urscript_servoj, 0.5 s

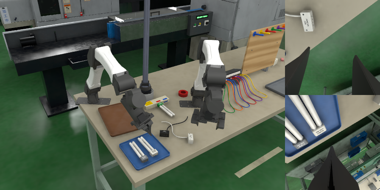R joints 34 33 74 40 71 14, 441 39 99, 25 56 -79, -50 77 39, 0. L joints 4 19 82 75 90 -12, 395 285 119, 7 -1 -100, 27 96 1, 75. Camera 1221 52 779, -85 -5 -53, -6 100 0
servoj([0.5998, 0.5695, 1.2844, 0.7045, 1.2401, 0.2368]) # right
rq_move(255) # right
servoj([0.0693, 0.3378, 1.4275, 1.3010, 1.5682, -0.2041]) # left
rq_move(0) # left

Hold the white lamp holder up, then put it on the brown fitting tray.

servoj([0.6390, 0.6066, 1.2398, 0.7295, 1.3151, 0.2058]) # right
rq_move(92) # right
